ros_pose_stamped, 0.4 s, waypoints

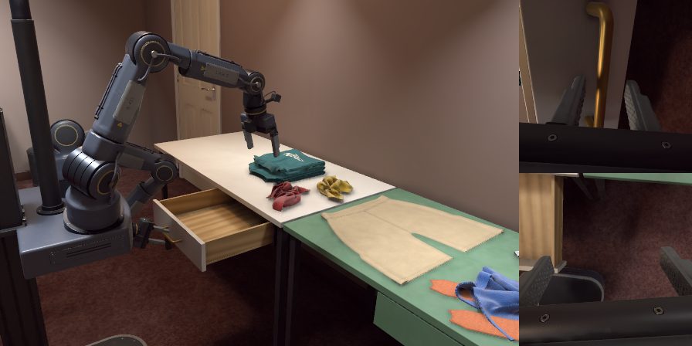R 580 -214 1133, 25 5 -97, 20 -98 0, 110. L 366 190 684, 91 3 -42, -42 -1 -91, 40. Base. Camera -103 -1253 1491, 51 79 -33, 84 -54 2
right_pose: {position: {x: 0.5797, y: -0.2141, z: 1.1333}, orientation: {x: -0.986, y: -0.101, z: -0.130, w: 0.013}}
right_gripper: {position: 0.1100}
left_pose: {position: {x: 0.3663, y: 0.1900, z: 0.6843}, orientation: {x: -0.604, y: 0.586, z: -0.375, w: 0.387}}
left_gripper: {position: 0.0399}
base: {forward: 0.0000, left: 0.0000, turn_left: 0.000}

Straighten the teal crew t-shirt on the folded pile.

right_pose: {position: {x: 0.5797, y: -0.2136, z: 1.1332}, orientation: {x: -0.986, y: -0.101, z: -0.130, w: 0.013}}
left_pose: {position: {x: 0.3663, y: 0.1900, z: 0.6843}, orientation: {x: -0.606, y: 0.589, z: -0.372, w: 0.382}}
base: {forward: -0.0389, left: 0.0000, turn_left: 0.000}
